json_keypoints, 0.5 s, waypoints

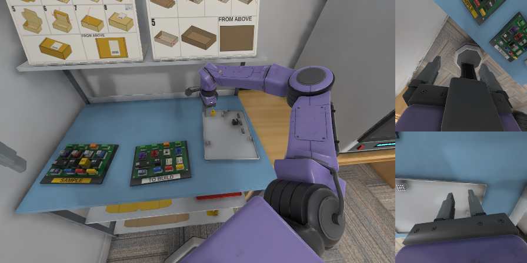R 567 -419 75, 9 -5 -99, 95 -31 10, 34. L 442 210 309, 0 0 -100, 0 -100 0, 94. Base. Head -35 48. Camera 115 -46 571, 55 -39 -74, -58 -82 0
{"right": {"points": [555.9, -413.5, 194.4, 541.4, -411.2, 72.3, 592.2, -427.7, 77.8]}, "left": {"points": [441.6, 209.9, 429.0, 441.7, 152.8, 309.0, 441.6, 266.8, 309.0]}, "base": [0.0, 0.0, 0.000], "head": [-0.616, 0.835]}

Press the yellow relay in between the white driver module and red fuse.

{"right": {"points": [557.6, -464.9, 169.3, 558.5, -473.2, 46.6, 608.9, -486.3, 59.6]}, "left": {"points": [441.2, 209.8, 429.1, 441.4, 152.8, 309.1, 441.3, 266.8, 309.1]}, "base": [0.0, 0.1, 0.000]}
